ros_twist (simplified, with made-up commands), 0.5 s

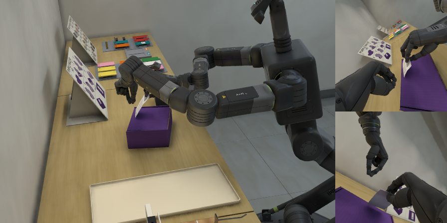R 595 -32 973, 76 2 -64, 64 1 76, 0, tips 15 40 123, 23 51 125, 6 53 124, -10 43 56, -22 42 51. L 646 63 987, 2 -18 -98, -44 88 -17, 0, tips 16 -45 123, 24 -53 125, 6 -50 125, -10 -41 60, -21 -40 55. Base. Camera 319 1759 1643, 10 -92 -38, -99 -8 -8

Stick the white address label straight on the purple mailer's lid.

right_twist: {linear: {x: -0.001, y: 0.000, z: 0.000}, angular: {x: 0.14, y: 0.00, z: -0.05}}
right_gripper: {position: 0.000}
right_thumb: {thumb_x: 0.000, thumb_y: 0.000, thumb_z: 0.000}
right_index: {index_x: 0.000, index_y: 0.000, index_z: 0.000}
right_middle: {middle_x: 0.000, middle_y: 0.000, middle_z: 0.000}
right_ring: {ring_x: 0.000, ring_y: 0.000, ring_z: 0.000}
right_little: {little_x: 0.000, little_y: 0.000, little_z: 0.000}
left_twist: {linear: {x: 0.000, y: 0.000, z: 0.000}, angular: {x: 0.00, y: 0.00, z: 0.00}}
left_gripper: {position: 0.000}
left_thumb: {thumb_x: 0.000, thumb_y: 0.000, thumb_z: 0.000}
left_index: {index_x: 0.000, index_y: 0.000, index_z: 0.000}
left_middle: {middle_x: 0.000, middle_y: 0.000, middle_z: 0.000}
left_ring: {ring_x: 0.000, ring_y: 0.000, ring_z: 0.000}
left_little: {little_x: 0.000, little_y: 0.000, little_z: 0.000}
cmd_vel: {linear: {x: 0.000, y: 0.000}, angular: {z: 0.000}}
